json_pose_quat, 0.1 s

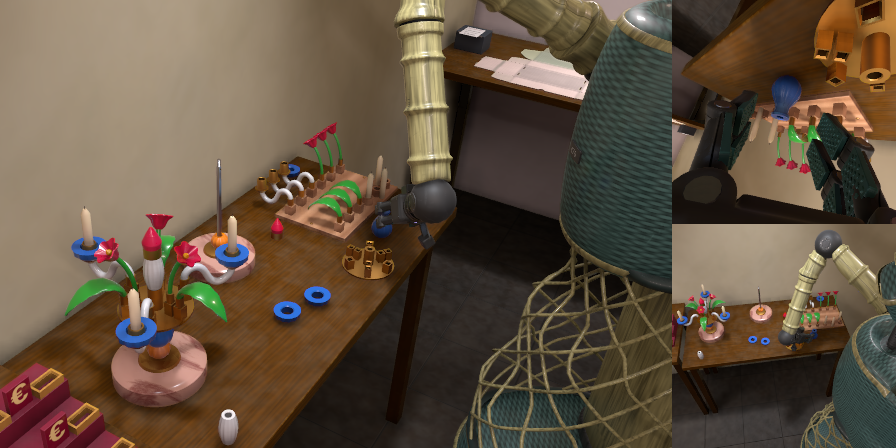R 527 -58 95, 16 -77 -62, 98 20 0, 63. Base. Camera 726 1263 885, -4 -85 -53, -100 0 8
{"arm": {"position": [0.527, -0.058, 0.095], "rotation": [0.336, 0.569, 0.699, -0.274], "gripper": 0.063}, "base": [0.000, 0.000, 0.000]}

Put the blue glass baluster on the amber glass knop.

{"arm": {"position": [0.533, -0.083, 0.075], "rotation": [0.338, 0.566, 0.701, -0.272]}}
